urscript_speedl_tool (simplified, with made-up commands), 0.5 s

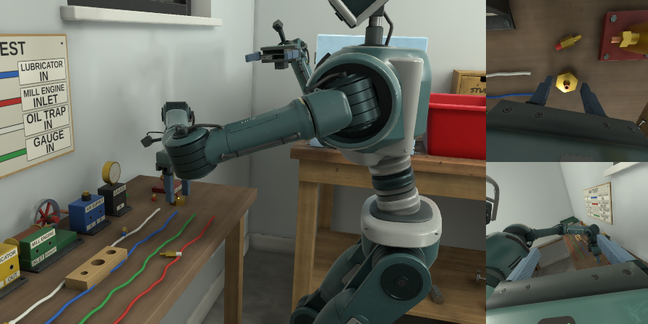R 72 72 1371, -45 7 -89, -88 10 46, 110. L -157 412 1156, 1 100 0, 52 -1 85, 54. Base. Camera 438, 1 27 96, 100 -2 0

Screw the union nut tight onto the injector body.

right: speedl(in_tool([0.000, 0.000, 0.000, 0.00, 0.00, 0.00]), a=5)
right: rq_move(0)
left: speedl(in_tool([0.002, 0.001, 0.021, 0.00, 0.00, 0.00]), a=5)
left: rq_move(129)
set_base([0.000, 0.000, 0.000])
